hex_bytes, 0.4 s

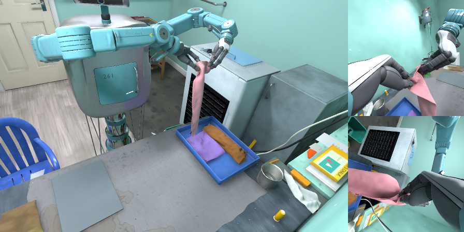R 135 375 790, 77 58 -27, 29 7 96, 0, tips 13 40 125, 23 48 125, 2 49 126. L 200 371 825, -47 80 -38, -13 36 92, 0, tips 14 -38 125, 21 -50 125, 4 -48 125. Base. Camera 814, 6 64 77, 100 -9 0

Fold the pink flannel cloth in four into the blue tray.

7A18A28768908359D4FFF8008008008008008008008008007678657708E177C7D5FFF800800800800800800800800800800800800
